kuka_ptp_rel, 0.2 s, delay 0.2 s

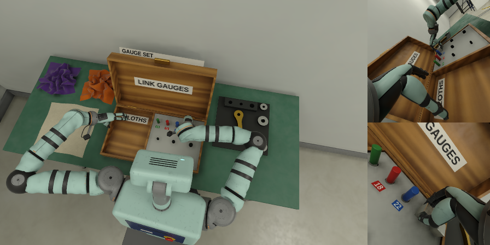R joints 107 42 -73 121 100 -114 133, 470 -2 67, -1 -3 -100, 100 8 -1, 20, tips 13 23 104, 18 55 105, 4 56 105. L joints 95 133 -83 131 164 -52 -44, 381 330 127, 15 -21 -97, -57 78 -26, 81, tips 13 10 103, 18 -89 104, 3 -90 105. Torso joints 148. Base. Camera 96 -82 1107, 35 9 -93, 25 -97 0

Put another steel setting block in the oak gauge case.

R: PTP_REL {A1 -0.15, A2 -0.05, A3 -0.06, A4 -0.02, A5 -0.22, A6 0.05, A7 -0.02}
R: GRIP(4.7)
